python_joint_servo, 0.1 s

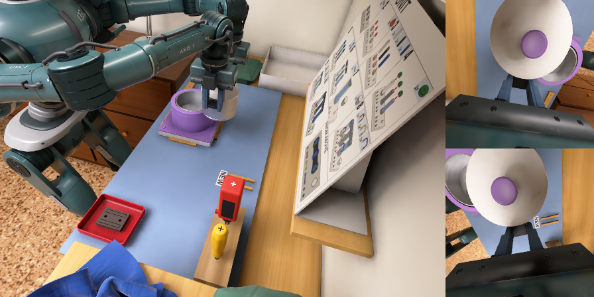R joints 104 3 -95 69 104 -91 -24, 497 38 206, 1 1 -100, 100 -1 1, 28. L joints 93 38 -78 90 92 -104 -37, 497 181 205, 0 1 -100, -100 1 0, 28. Torso joints 389. Base. Camera 662 -544 654, -15 68 -71, 96 28 7
right.servo_j([1.823, 0.058, -1.651, 1.202, 1.820, -1.590, -0.425])
right.gripper.move(0.028)
left.servo_j([1.626, 0.655, -1.367, 1.579, 1.612, -1.811, -0.644])
left.gripper.move(0.028)
torso.move(0.389)
base.move(0.000, 0.000, 0.000)

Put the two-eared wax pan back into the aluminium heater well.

right.servo_j([1.840, 0.062, -1.627, 1.377, 1.837, -1.575, -0.260])
right.gripper.move(0.000)
left.servo_j([1.616, 0.798, -1.338, 1.803, 1.672, -1.823, -0.554])
left.gripper.move(0.000)
